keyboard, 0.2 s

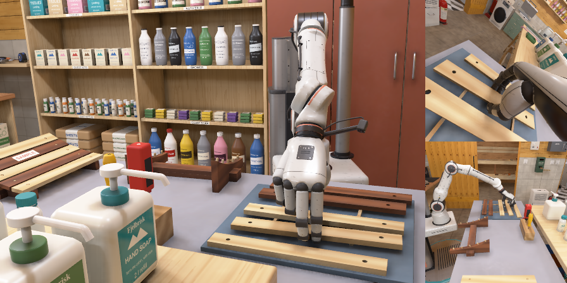R 196 446 893, 0 100 -1, -35 -1 -94, 38, tips 22 36 176, 34 95 178, 9 95 178, -14 60 80, -31 59 72. Base. Camera 483, -1 26 96, 100 4 0

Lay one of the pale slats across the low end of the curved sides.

> r10 w1 x15 ring -1 2 -1
